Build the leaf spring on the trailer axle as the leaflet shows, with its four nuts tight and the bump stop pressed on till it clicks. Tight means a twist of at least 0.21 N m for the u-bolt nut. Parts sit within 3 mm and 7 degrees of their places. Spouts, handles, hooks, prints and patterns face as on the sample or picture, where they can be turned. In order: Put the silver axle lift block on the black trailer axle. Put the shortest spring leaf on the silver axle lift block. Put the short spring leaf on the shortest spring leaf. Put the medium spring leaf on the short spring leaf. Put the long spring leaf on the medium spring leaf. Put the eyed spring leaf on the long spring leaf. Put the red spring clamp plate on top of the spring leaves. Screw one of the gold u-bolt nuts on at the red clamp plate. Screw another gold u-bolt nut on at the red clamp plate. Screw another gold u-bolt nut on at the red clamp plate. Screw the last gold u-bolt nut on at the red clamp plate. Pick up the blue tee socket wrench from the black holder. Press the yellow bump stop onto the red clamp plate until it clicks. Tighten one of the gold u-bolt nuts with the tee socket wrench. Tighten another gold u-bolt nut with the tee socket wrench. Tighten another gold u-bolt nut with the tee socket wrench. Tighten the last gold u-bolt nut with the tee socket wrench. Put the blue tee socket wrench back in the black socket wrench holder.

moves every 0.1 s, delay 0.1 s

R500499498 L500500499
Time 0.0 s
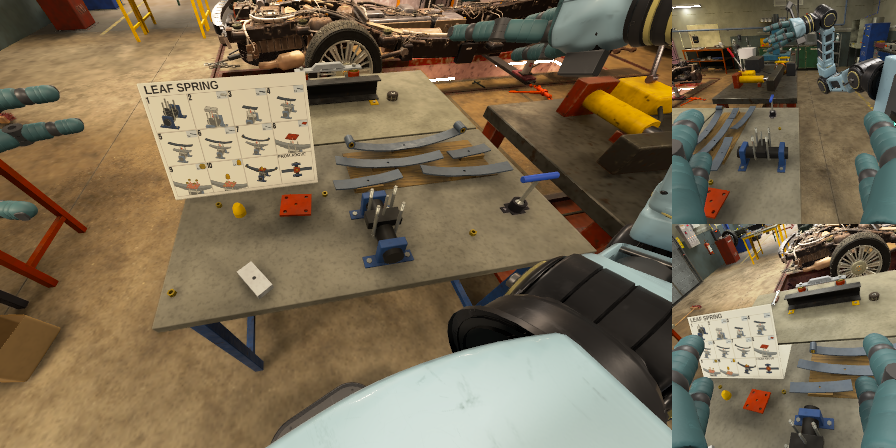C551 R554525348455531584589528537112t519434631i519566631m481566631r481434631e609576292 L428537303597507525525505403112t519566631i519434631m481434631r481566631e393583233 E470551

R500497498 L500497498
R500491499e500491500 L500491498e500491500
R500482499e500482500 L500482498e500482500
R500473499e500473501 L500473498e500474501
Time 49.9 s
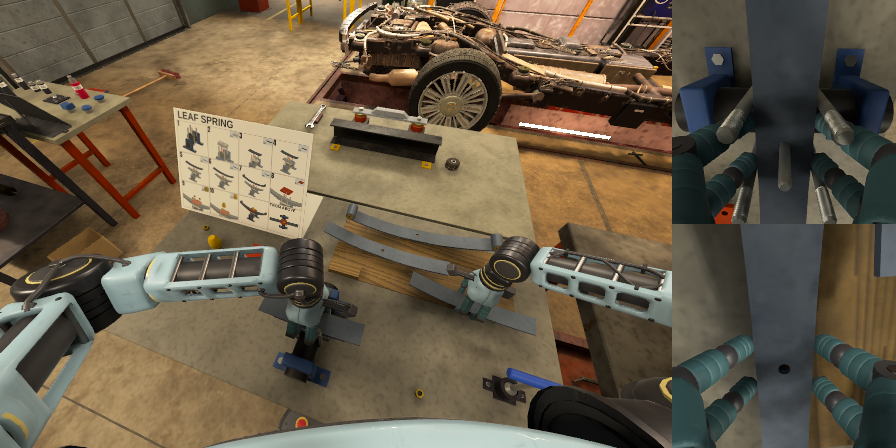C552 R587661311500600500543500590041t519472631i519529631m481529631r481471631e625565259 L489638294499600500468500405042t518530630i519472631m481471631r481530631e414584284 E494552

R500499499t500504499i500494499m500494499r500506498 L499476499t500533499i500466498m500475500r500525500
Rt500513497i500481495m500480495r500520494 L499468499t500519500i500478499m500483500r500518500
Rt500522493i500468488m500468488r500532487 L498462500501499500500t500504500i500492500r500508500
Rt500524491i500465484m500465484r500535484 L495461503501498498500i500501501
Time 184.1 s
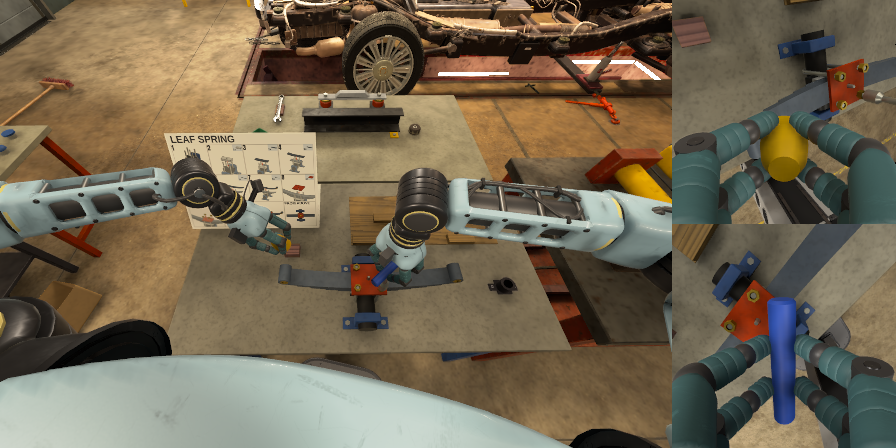C557 R531624302500600500566500425012t519485631i519513631m481514631r481486630e603561277 L470628318547588496586453480007t518511630i519488629m481489630r481511629e384558279 E512557

R500508498500507500500 Li503536474m503536474r503464473
R501507499500525500500 Li503536474m503536474r503464473
R501503499501547500500 Li503536474m503536474r503464473
R501500498501563500500 Li503536474m503536474r503464473
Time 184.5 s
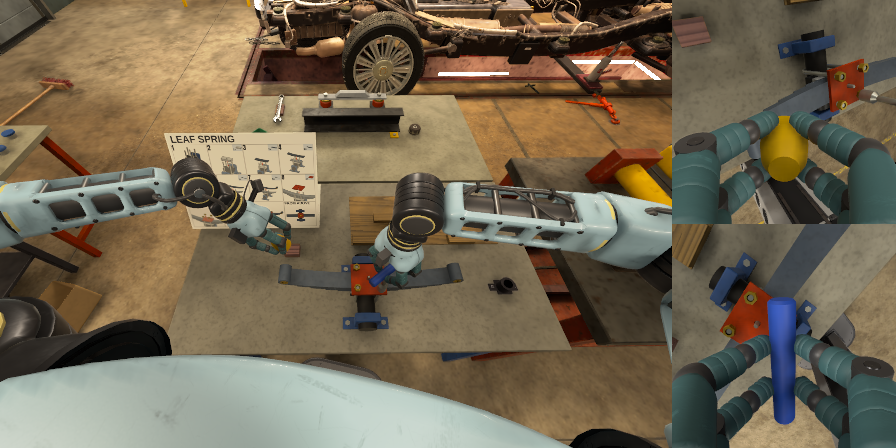C557 R531627302500600500557500418012t519485631i519513631m481514631r481486630e602562278 L471628318547588496586453480007t518511630i519488629m481489630r481511629e384558279 E512557

R500500498501571500500 Li503536474m503536474r503464473
R500499498501573501500e500507498 Li503536474m503536474r503464473
R500499499500574500500 Li503536474m503536474r503464473
R500499499500574500500 Li503536474m503536474r503464473
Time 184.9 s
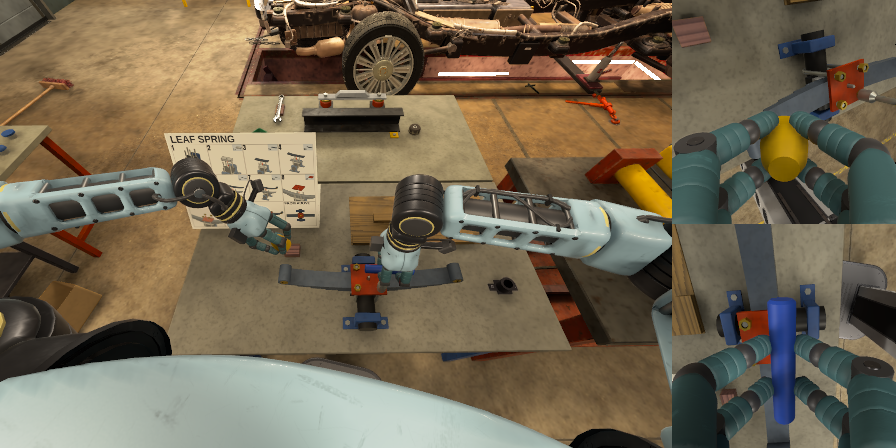C557 R531627302500600500483500401012t519485631i519513631m481514631r481486630e602565277 L470628318547588496586453480007t518511630i519488629m481489630r481511629e384558279 E512557

R500499499500574500500 Li503536474m503536474r503464473
R500499499501574500500 Li503536474m503536474r503464473
R500499499501574500500 Li503536474m503536474r503464473
R501499499501574500500 Li503536474m503536474r503464473
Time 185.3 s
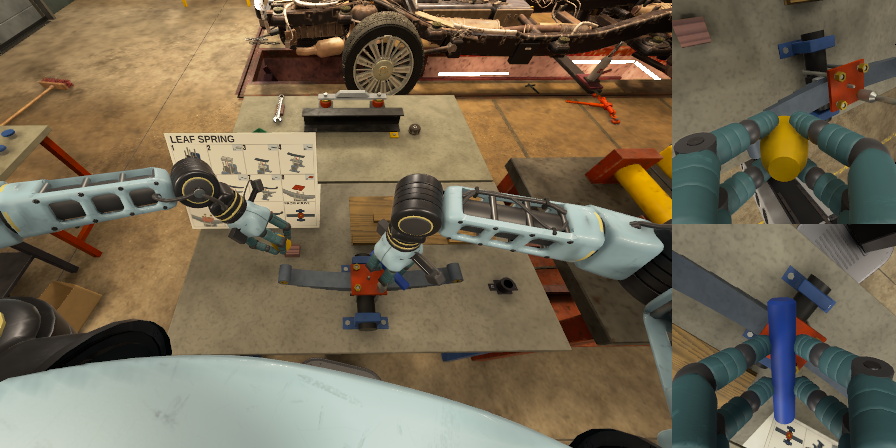C557 R530627302500600500414500448012t519485631i519513631m481514631r481486630e602569276 L470628318547588496586453480007t518511630i519488629m481489630r481511629e384558279 E512557

R501499499501574501500e498510497 Li503536474m503536474r503464473
R501499500501574501500 Li503536474m503536474r503464473
R501499500501574500500 Li503536474m503536474r503464473
R501499500501574500500 Li503536474m503536474r503464473
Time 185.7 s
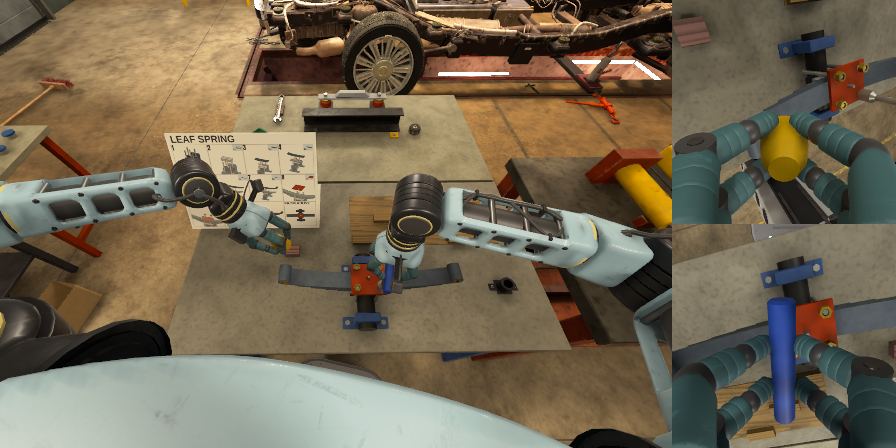C557 R530627302500600500405500531012t519485631i519513631m481514631r481486630e602573275 L470628318547588496586453480007t518511630i519488629m481489630r481511629e384558279 E512557

R501499499501574500500 Li503536474m503536474r503464473
R501499499501574501500e498512495 Li503536474m503536474r503464473
R501499499501574501500 Li503536474m503536474r503464473
R501499499501574500500 Li503536474m503536474r503464473
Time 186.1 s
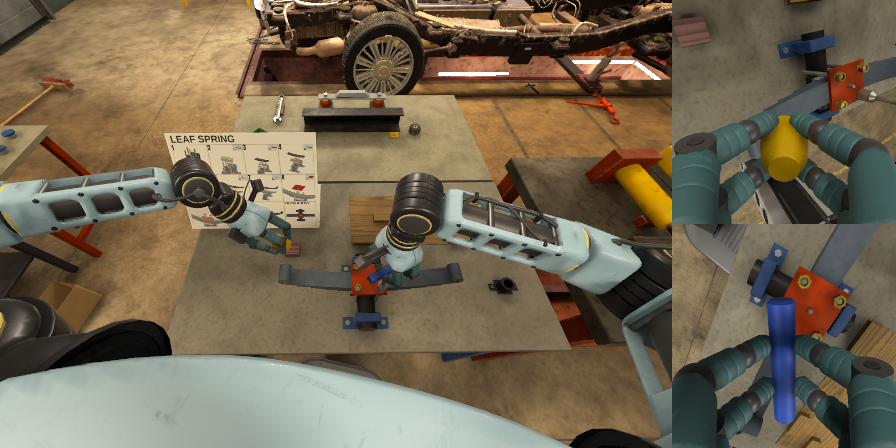C557 R531627302500600500462500592012t519485631i519513631m481514631r481486630e601577273 L471628318547588496586453480007t518511630i519488629m481489630r481511629e384558279 E512557

R501499499501574500500 Li503536474m503536474r503464473
R501499499501575500500e496513495 Li503536474m503536474r503464473
R501499498501573500500 Li503536474m503536474r503464473
R501499498501565500500 Li503536474m503536474r503464473
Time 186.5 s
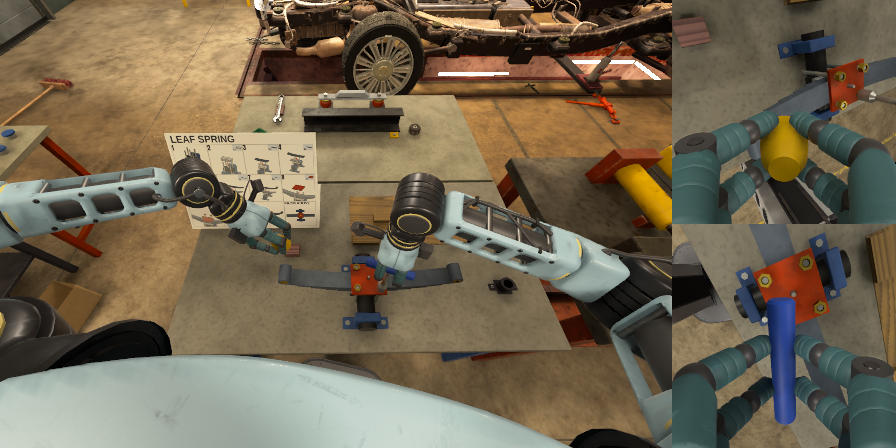C557 R531627303500600500545500589012t519485631i519513631m481514631r481486630e600582271 L470628318547588496586453480007t518511630i519488629m481489630r481511629e384558279 E512557

R501499498501556500500 Li503536474m503536474r503464473
R501499498501546500500 Li503536474m503536474r503464473
R501499499501540500500 Li503536474m503536474r503464473
R501499498501536500500e498506497 Li503536474m503536474r503464473
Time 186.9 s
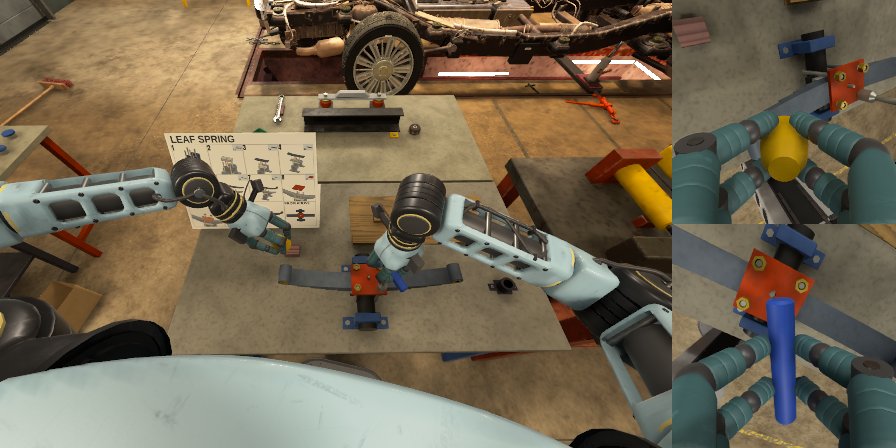C557 R531627302500600500591500540012t518485631i519513631m481514631r481486630e598586270 L470628318547588496586453480007t518511630i519488629m481489630r481511629e384558279 E512557

R501498498501532500500 Li503536474m503536474r503464473
R501493498500518500500 Li503536474m503536474r503464473
R501487499500499500500 Li503536474m503536474r503464473
R500486499500473500500i501462473m501460470r501538471e504483510 Li503536474m503536474r503464473
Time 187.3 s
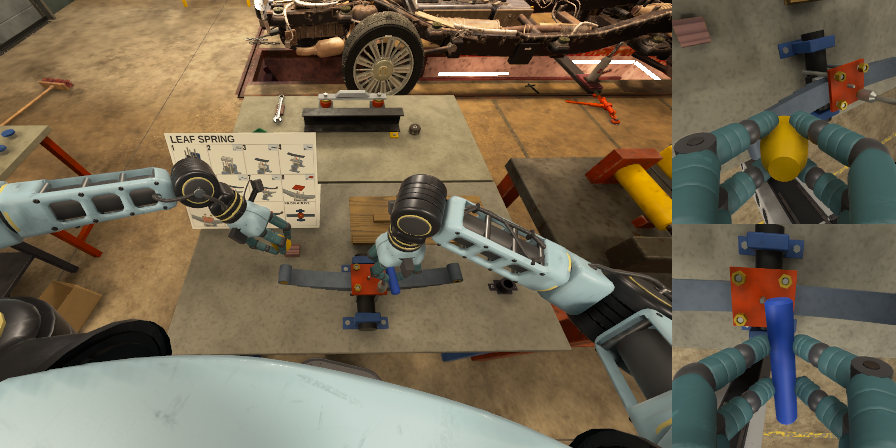C557 R531627302500600500600500506012t518484631i519512631m481514631r481486630e598588268 L470628318547588496586453480007t518511630i519488629m481489630r481511629e384558279 E512557

R500487499500455500500t500528484i500462472m500461472r500537474e507475512 Li503536474m503536474r503464473
R500495497500454499500e507478510 Li503536474m503536474r503464473
R501499499500463500500 Li503536474m503536474r503464473
R501500499500471500500 Li503536474m503536474r503464473
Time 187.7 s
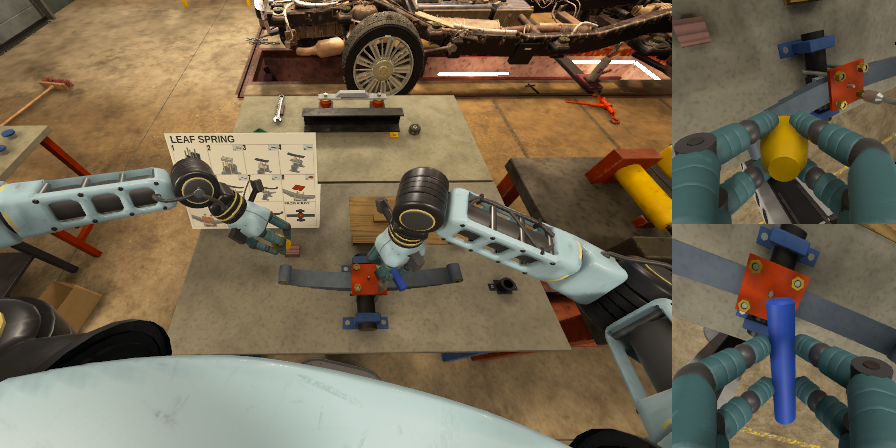C557 R531624302501600500590499544012t518485630i519513631m481514631r481486630e599582272 L470628318547588496586453480007t518511630i519488629m481489630r481511629e384558279 E512557

R501499499500475500500 Li503536474m503536474r503464473
R501499498499477500500 Li503536474m503536474r503464473
R500499498499475500500 Li503536474m503536474r503464473
R500499498499462500500 Li503536474m503536474r503464473
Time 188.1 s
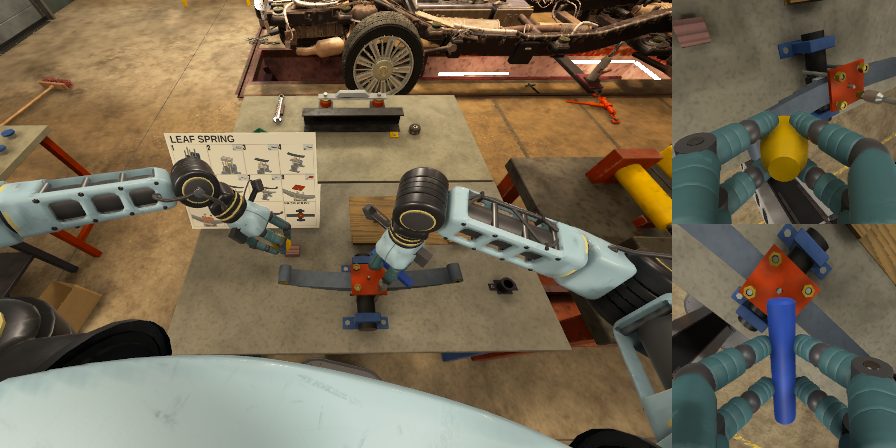C557 R531624302501600500571499570012t518485630i519513631m481514631r481486630e600580272 L470628318547588496586453480007t518511630i519488629m481489630r481511629e384558279 E512557

R500499499500448500500 Li503536474m503536474r503464473
R501498499500437500500 Li503536474m503536474r503464473
R501498499500432500500e504486504 Li503536474m503536474r503464473
R500499498499431500500 Li503536474m503536474r503464473
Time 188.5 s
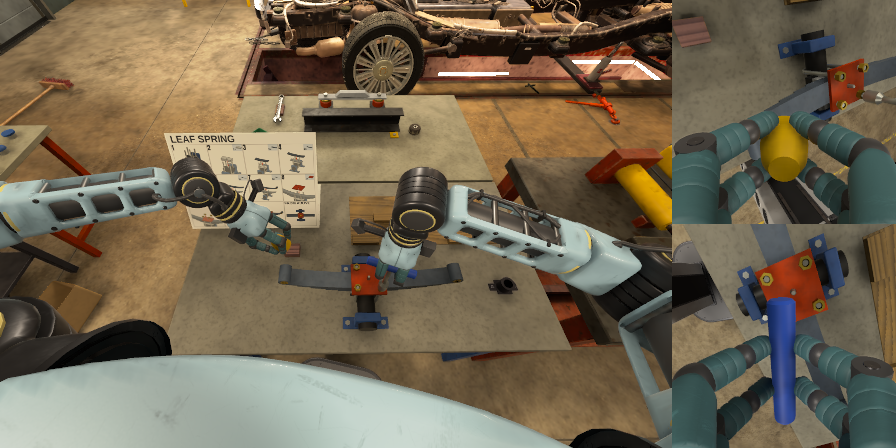C557 R531624302501600500526500597012t518485630i519513631m481514631r481486630e601577273 L471628318547588496586453480007t518511630i519488629m481489630r481511629e384558279 E512557

R500499498499431500500 Li503536474m503536474r503464473
R500499499499431500500 Li503536474m503536474r503464473
R501499499499431500500 Li503536474m503536474r503464473
R501498499500430500500e502486504 Li503536474m503536474r503464473
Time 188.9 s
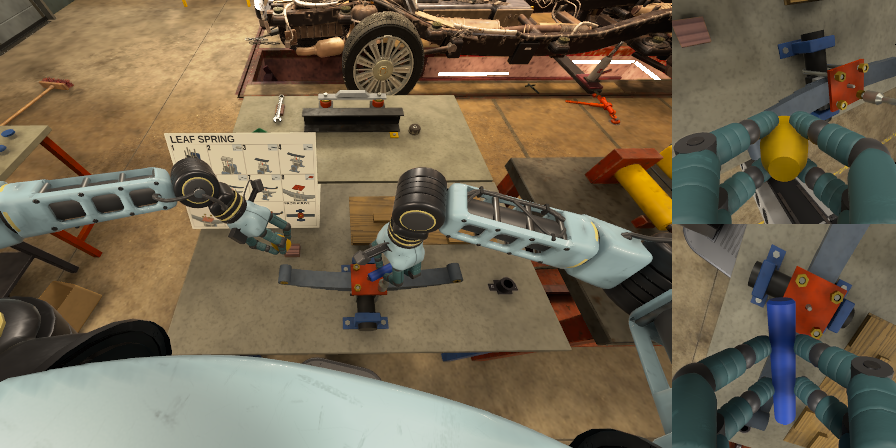C557 R531624302500600500448500585012t518485630i519513631m481514631r481486630e602573275 L470628318547588496586453480007t518511630i519488629m481489630r481511629e384558279 E512557

R500499498500430500500 Li503536474m503536474r503464473
R500498498500430500500 Li503536474m503536474r503464473
R500499498499434500500 Li503536474m503536474r503464473
R500499499499453500500 Li503536474m503536474r503464473
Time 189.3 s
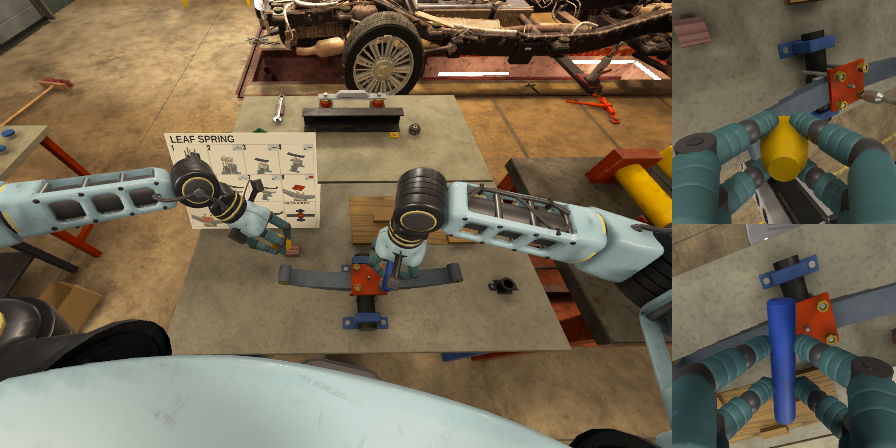C557 R530624302500600500402500521012t518485630i519513631m481514631r481486630e602569276 L470628318547588496586453480007t518511630i519488629m481489630r481511629e384558279 E512557

Rt500526485 Li503536474m503536474r503464473
R501498499500491500500 Li503536474m503536474r503464473
Li503536474m503536474r503464473
Li503536474m503536474r503464473
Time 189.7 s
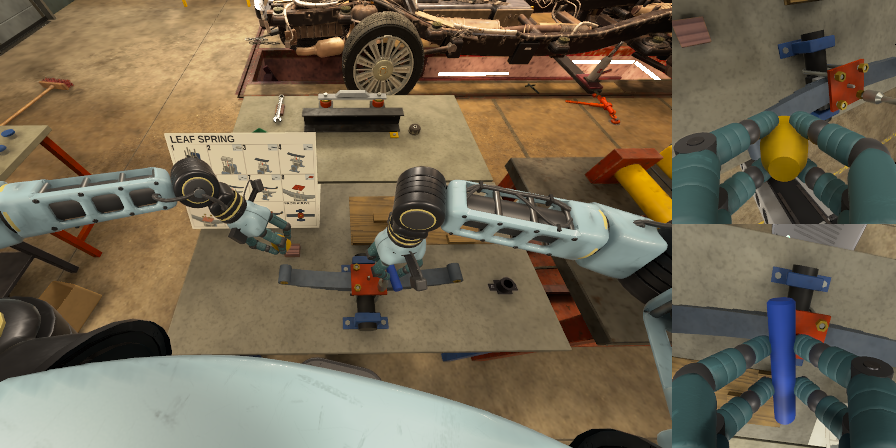C557 R530624302500600499402500480012t518485630i519513631m481514631r481486630e602568276 L470628318547588496586453480007t518511630i519488629m481489630r481511629e384558279 E512557

Li503536474m503536474r503464473
R500500499 Li503536474m503536474r503464473
R500503499 Li503536474m503536474r503464473
R500506498 Li503536474m503536474r503464473
R500509498 Li503536474m503536474r503464473
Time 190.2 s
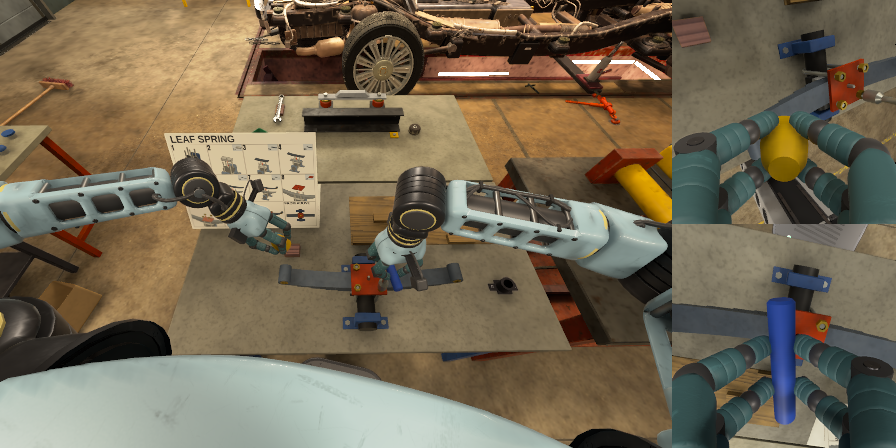C557 R530624302500600500402500480012t518485630i519513631m481514631r481486630e602568276 L470628318547588496586453480007t518511630i519488629m481489630r481511629e384558279 E512557

R501508498501506500500 Li503536474m503536474r503464473
R501505498501516500500 Li503536474m503536474r503464473
R501501498501526500500 Li503536474m503536474r503464473
R501499499500531500500 Li503536474m503536474r503464473
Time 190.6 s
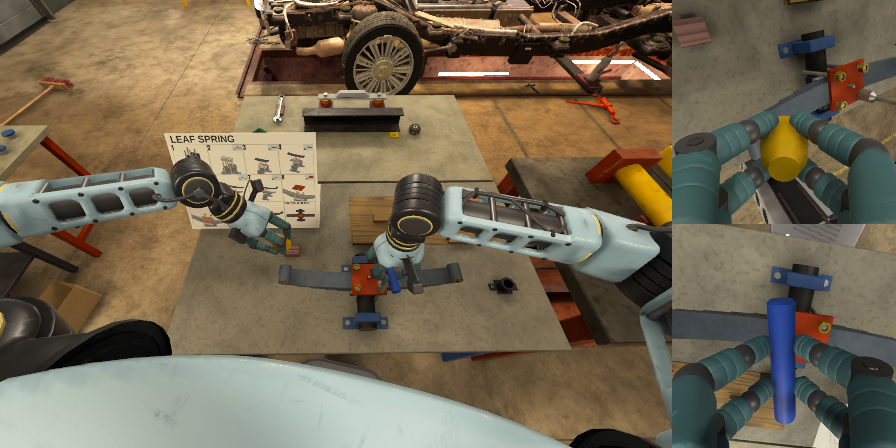C557 R530627302500600500401500486012t518485630i519513631m481514631r481486630e602570276 L470628318547588496586453480007t518511630i519488629m481489630r481511629e384558279 E512557

R501499499500534500500 Li503536474m503536474r503464473
R501499499500535500500e500503499 Li503536474m503536474r503464473
R501499498501531500500 Li503536474m503536474r503464473
R501499498501524500500 Li503536474m503536474r503464473
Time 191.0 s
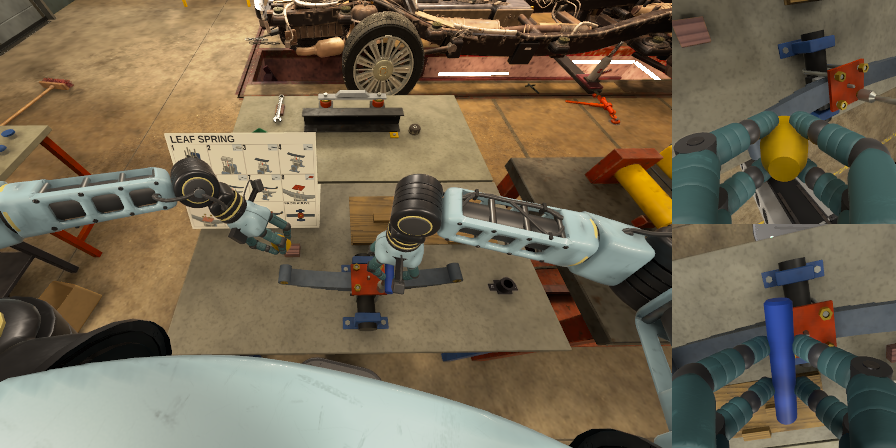C557 R530627302500600500403500523012t518484630i519512630m481514631r481486630e602571275 L470628318547588496586453480007t518511630i519488629m481489630r481511629e384558279 E512557

R501499499500518500500 Li503536474m503536474r503464473
R501499499500516500500 Li503536474m503536474r503464473
R501499499500498500500t502530485i500465474r500534476 Li503536474m503536474r503464473
Li503536474m503536474r503464473
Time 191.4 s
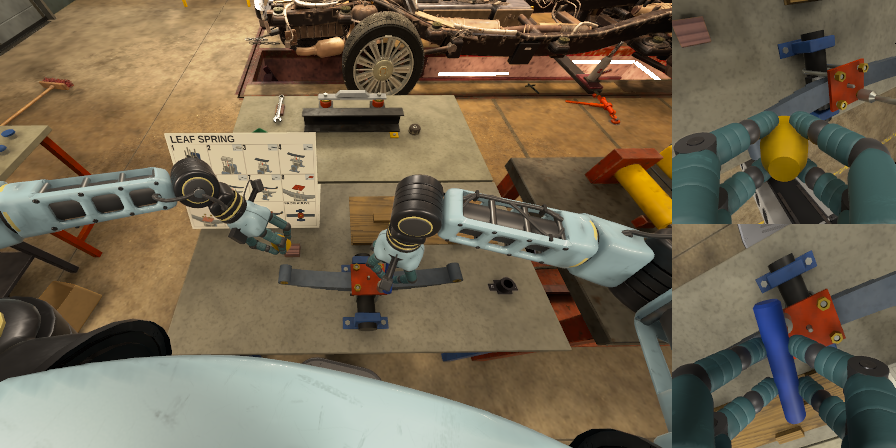C557 R530627302500600500410500543012t516482631i519509630m481517631r481489630e602572275 L470628318547588496586453480007t518511630i519488629m481489630r481511629e384558279 E512557

Li503536474m503536474r503464473
Li503536474m503536474r503464473
R500499498 Li503536474m503536474r503464473
R500499498500504500500 Li503536474m503536474r503464473
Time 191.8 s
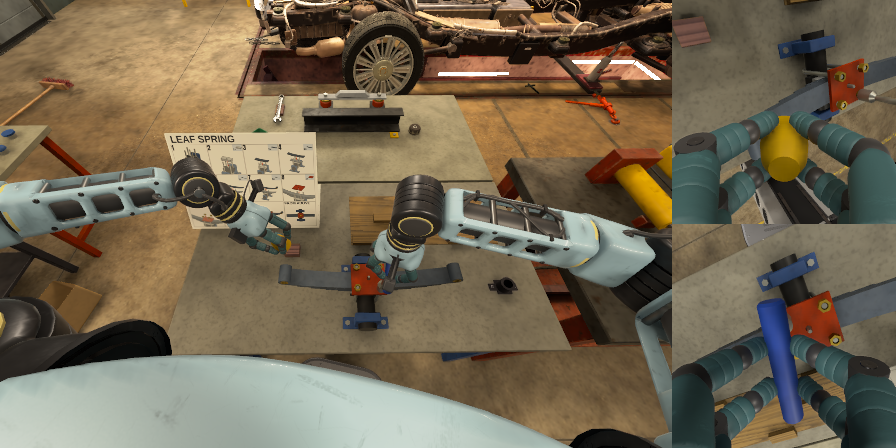C557 R531627302500600500407500537012t517483630i519511630m481517631r481489630e602572275 L470628318547588496586453480007t518511630i519488629m481489630r481511629e384558279 E512557

R500499498500507500500 Li503536474m503536474r503464473
R501499499500510500500 Li503536474m503536474r503464473
R501499499500511500500 Li503536474m503536474r503464473
R501499499500513500500 Li503536474m503536474r503464473
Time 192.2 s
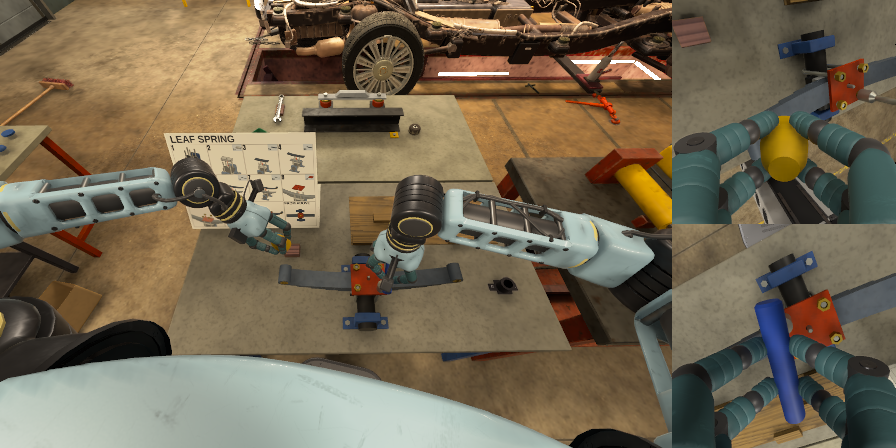C557 R530627302500600500409500541012t517482631i519510630m481517631r481489630e602572275 L470628318547588496586453480007t518511630i519488629m481489630r481511629e384558279 E512557

R500499499500514500500 Li503536474m503536474r503464473
R500499499500513500500i499466475m499456471r499532477 Li503536474m503536474r503464473
R500499499500511500500 Li503536474m503536474r503464473
R501499499500510500500i499468476m499455470r499531478 Lt499477487i503536474m503536474r503464473
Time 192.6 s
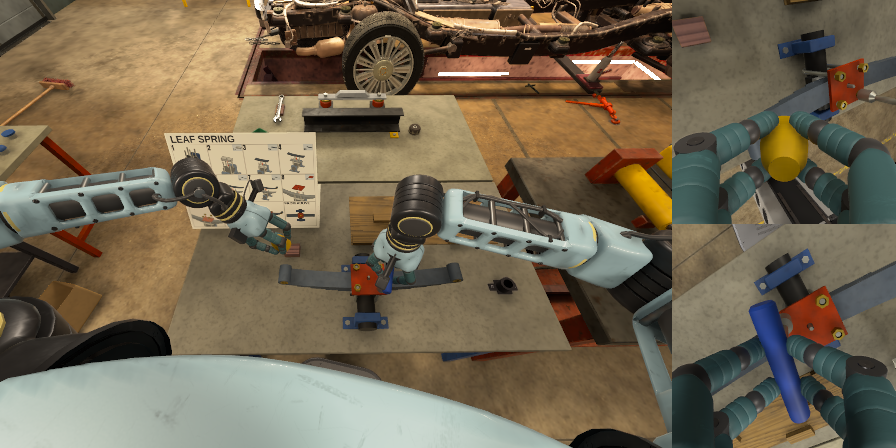C557 R530627302500600500413500549012t516480631i519508630m481519631r481490629e602573275 L470628318547588496586453480007t518511630i519488629m481489630r481511629e384558279 E512557

R501499499500510500500 Li503536474m503536474r503464473
R500499499500501500500 Li503536474m503536474r503464473
Rt504532484i499469477m499455470r499530479 Li503536474m503536474r503464473
Ri499469477m499455470r499530479 Li503536474m503536474r503464473
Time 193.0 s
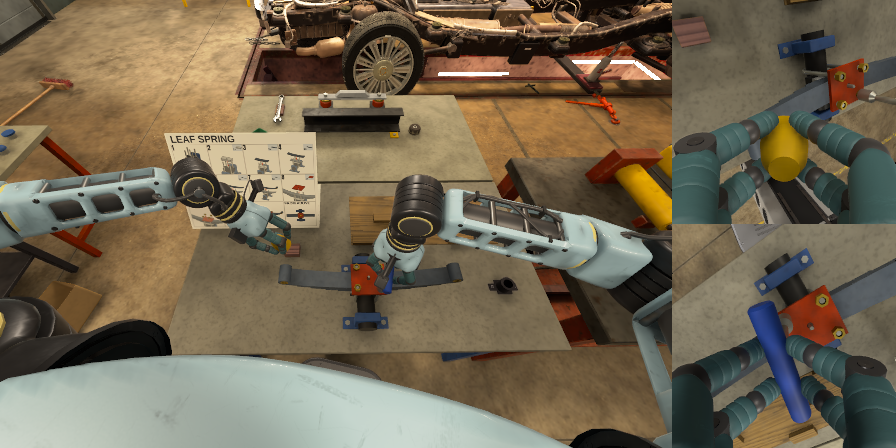C557 R530627302500600500413500549012t515480631i519508630m481519631r481490629e602573275 L470628318547588496586453480006t519511630i519488630m481489630r481511629e384558279 E512557

Ri499468476m499455470r499530478 Li503536474m503536474r503464473
Ri498468476m499455470r498530478 Li503536474m503536474r503464473
R500499499500505500500i498468476m499455469r498530478 Li503536474m503536474r503464473
R500499499500507500500i498468476m498455469r498530478 Li503536474m503536474r503464473
R500499499500509500500i498468476m498455469r498530478 Li503536474m503536474r503464473
R500499499500510500500i498468477m498455470r498530479 Li503536474m503536474r503464473
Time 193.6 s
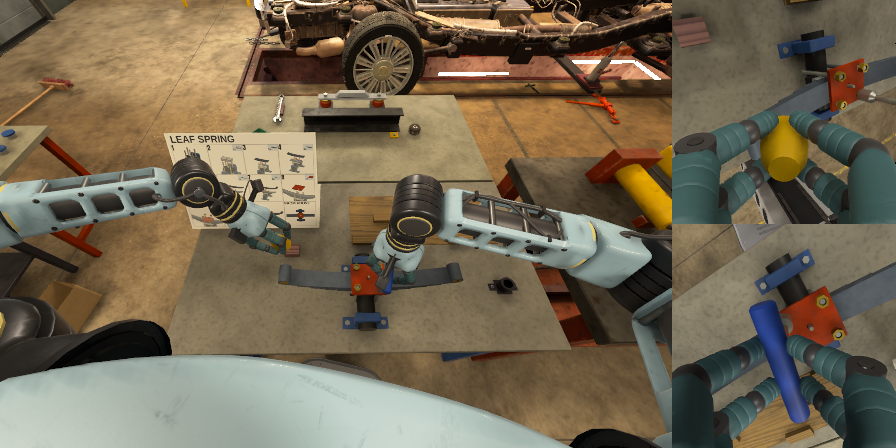C557 R530627302500600500412500548012t516480631i519508630m481519631r481490629e602573275 L470628318547588496586453480006t519511630i519488629m481489630r481511629e384558279 E512557

R501499499500511500500i498469477m498455470r498530479 Li503536474m503536474r503464473
R501499499500512500500i498469477m498455469r498530479 Li503536474m503536474r503464473
R500499499500512500500i498469477m498454469r498530479 Li503536474m503536474r503464473
R500499499500500500500i498470478m498454469r498529480 Li503536474m503536474r503464473
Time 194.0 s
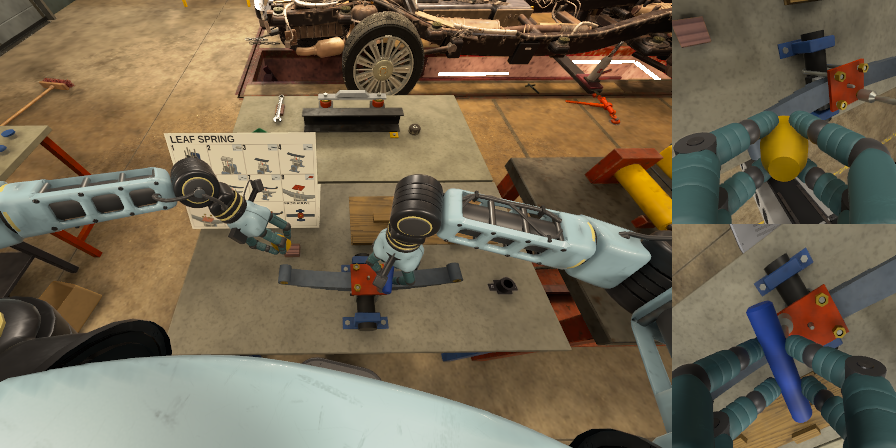C557 R530627302501600500415501553012t516480631i519508630m481520632r481491629e602573275 L470628318547588496586453480006t519511630i519488629m481489630r481511629e384558279 E512557

R500499499500499500500i498470478m498454469r498529480 Li503536474m503536474r503464473
Ri498470478m498454469r498529480 Li503536474m503536475r503464473
Ri497469477m498455469r497530479 Li503536474m503536475r503464473
Ri497469477m498455469r497530479 Li503536474m503536475r503464473
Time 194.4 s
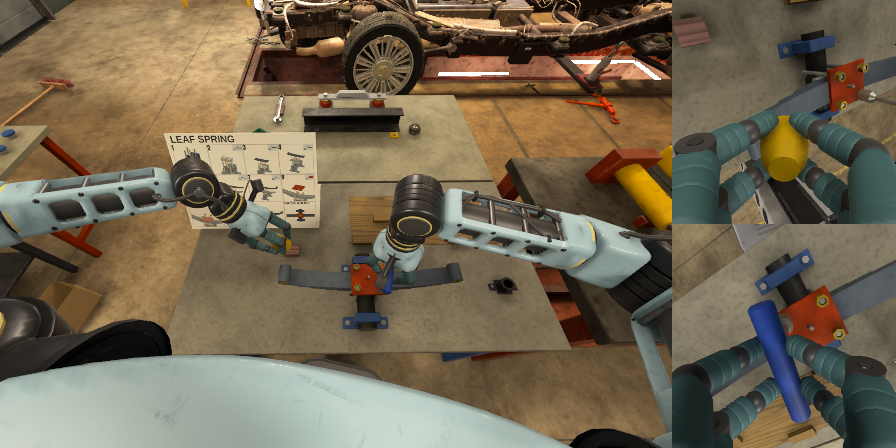C557 R530627302501600500413501550012t516480631i519508630m481519631r481491629e601573275 L470628318547588496586453480006t519511630i519488630m481489630r481511629e384558279 E512557

Rt504532483i497469477m498455469r497530479 Li503536474m503536475r503464473
R500499499500507500500i497469477m497455469r497530479 Li503536474m503536475r503464473
R500499499500508500500i497469477m497455469r497530479 Li503536474m503536475r503464473
R500499499500510500500i497469478m497454469r497529480 Lt498477488i503536474m503536475r503464473
R500499499500510500500i497470478m497454469r497529480 Li503536474m503536475r503464473
R500499499500511500500i497470478m497454469r497529480 Li503536474m503536475r503464473
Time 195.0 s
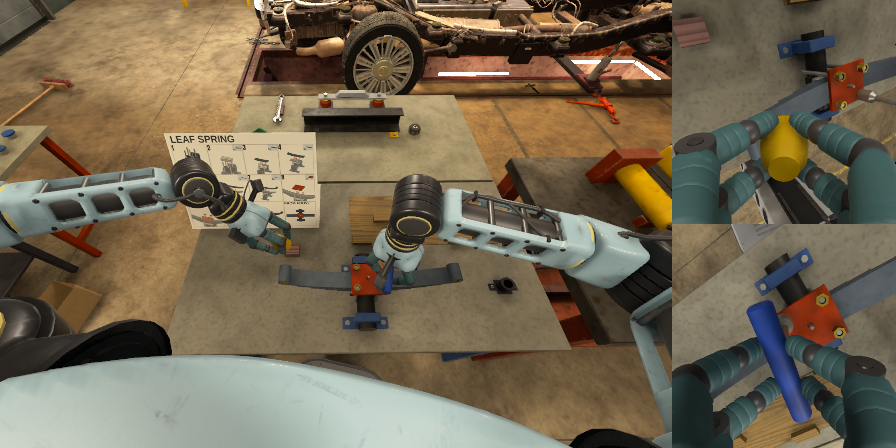C557 R530627302501600500415501552012t516480631i519508630m481520631r481491629e601573275 L470628318547588496586453480006t519511630i519488630m481489630r481511629e384558279 E512557

R500499499500502500500i497470478m497454468r497529480 Li503536474m503536474r503464473
Ri497471479m497454468r497529480 Li503536474m503536474r503464473
Rt504533483i497471479m497454468r497529480 Li503536475m503536475r503464473
Ri497470478m497454468r497529479 Li503536475m503536475r503464473
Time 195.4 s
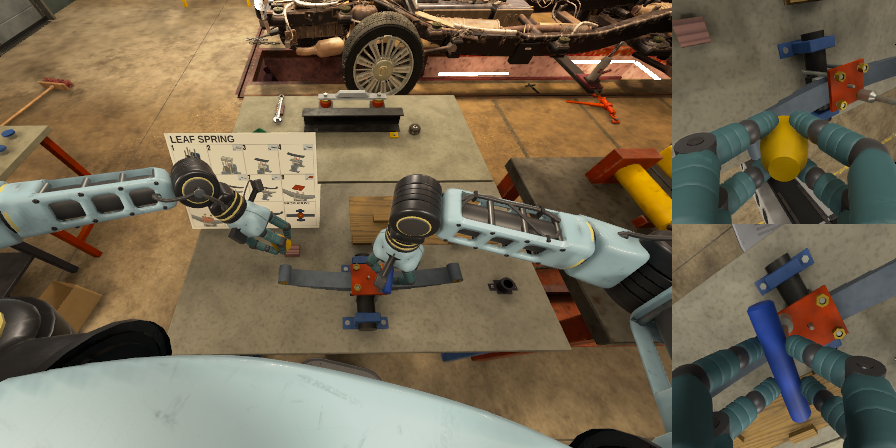C557 R530627302501600500413501550012t517480631i519508630m481519631r481490629e601573275 L470628318547588496586453480006t519511630i519488630m481489630r481511629e384558279 E512557

R500499499500505500500i497470478m497455468r496529479 Li503536474m503536475r503464473
Ri496470478m497455468r496529479 Li503536474m503536475r503464473
R500499498500493500500i496470478m497455468r496529479 Li503536474m503536475r503464473
R500498498500476501500i496470479m497455469r496529480 Li503536474m503536474r503464472
R500493498500474501500i496469478m497455469r496530480 Li503536474m503536474r503464472
R500485499500482501500t502530484i496467476m497456468r496533478 Li503536474m503536474r503464473
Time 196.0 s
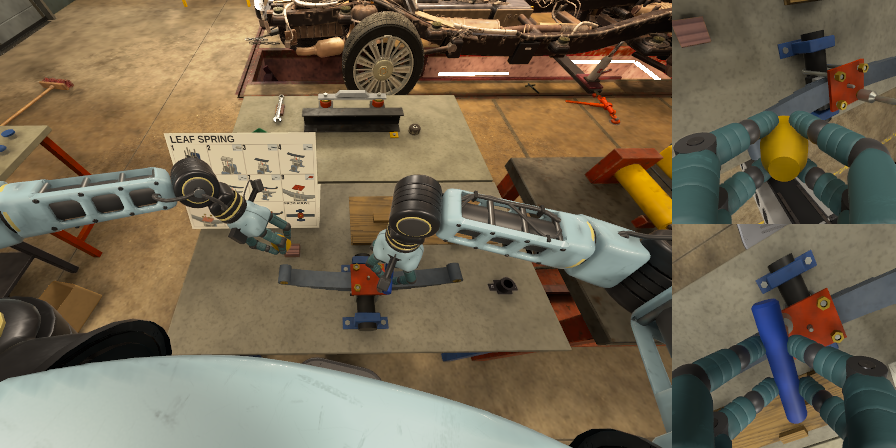C557 R530627302501600500408501539012t518482631i519510630m481517631r481489630e601573275 L470628318547588496586453480006t519511630i519488630m481489630r481511629e384558279 E512557

R497483499500477500500i496464474m497458469r496535476 Li503536474m503536474r503464473
R493488498500461500500t500528485i497464474m497459470r496536476 Li503536474m503536474r503464473
R489495498500444500500i497464474m497459470r496536476 Li503536474m503536474r503464473
R487498499500435500500i497464474m497459470r497536476 Li503536474m503536474r503464473
